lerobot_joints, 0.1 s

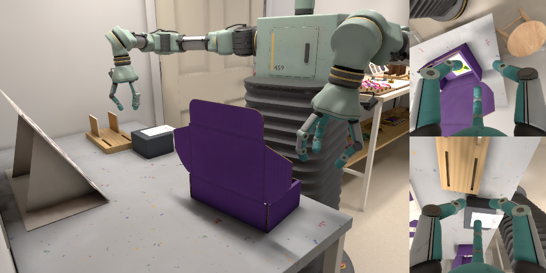R joints 84 81 -78 98 133 -116 -89, 402 -501 158, -1 8 -100, -82 56 5, 49, tips 0 -33 147, 28 16 147, -29 16 147. L joints 76 50 -66 107 127 -117 2, 492 237 163, 7 -18 -98, 4 98 -17, 64, tips 0 40 147, 35 -20 147, -35 -20 147. Torso joints 369. Base. Camera 1099 415 416, -74 -59 -33, -62 79 -3
{"right_j1.pos": 83.7, "right_j2.pos": 80.8, "right_j3.pos": -78.4, "right_j4.pos": 98.4, "right_j5.pos": 132.8, "right_j6.pos": -116.1, "right_j7.pos": -89.0, "right_grip.pos": 35, "right_thumb_x.pos": 0.0, "right_thumb_y.pos": -32.8, "right_thumb_z.pos": 146.6, "right_index_x.pos": 28.0, "right_index_y.pos": 16.5, "right_index_z.pos": 146.7, "right_middle_x.pos": -28.5, "right_middle_y.pos": 16.4, "right_middle_z.pos": 146.7, "left_j1.pos": 76.4, "left_j2.pos": 50.2, "left_j3.pos": -65.7, "left_j4.pos": 106.8, "left_j5.pos": 127.1, "left_j6.pos": -116.6, "left_j7.pos": 2.0, "left_grip.pos": 45, "left_thumb_x.pos": 0.0, "left_thumb_y.pos": 39.8, "left_thumb_z.pos": 147.0, "left_index_x.pos": 34.5, "left_index_y.pos": -20.1, "left_index_z.pos": 146.7, "left_middle_x.pos": -34.7, "left_middle_y.pos": -20.3, "left_middle_z.pos": 146.8, "t1.pos": 368.9, "forward.pos": 0.0, "left.pos": 0.0, "turn_left.pos": 0.0}

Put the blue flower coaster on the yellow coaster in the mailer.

{"right_j1.pos": 82.4, "right_j2.pos": 83.6, "right_j3.pos": -76.3, "right_j4.pos": 89.9, "right_j5.pos": 131.9, "right_j6.pos": -118.6, "right_j7.pos": -105.5, "right_grip.pos": 35, "right_thumb_x.pos": 0.0, "right_thumb_y.pos": -33.5, "right_thumb_z.pos": 146.6, "right_index_x.pos": 27.9, "right_index_y.pos": 17.0, "right_index_z.pos": 146.6, "right_middle_x.pos": -28.2, "right_middle_y.pos": 16.6, "right_middle_z.pos": 146.7, "left_j1.pos": 76.4, "left_j2.pos": 50.1, "left_j3.pos": -65.7, "left_j4.pos": 106.8, "left_j5.pos": 127.1, "left_j6.pos": -116.6, "left_j7.pos": 2.0, "left_grip.pos": 45, "left_thumb_x.pos": 0.0, "left_thumb_y.pos": 39.6, "left_thumb_z.pos": 147.0, "left_index_x.pos": 34.4, "left_index_y.pos": -19.9, "left_index_z.pos": 146.3, "left_middle_x.pos": -35.3, "left_middle_y.pos": -20.1, "left_middle_z.pos": 146.7, "t1.pos": 368.9, "forward.pos": 0.0, "left.pos": 0.0, "turn_left.pos": 0.0}
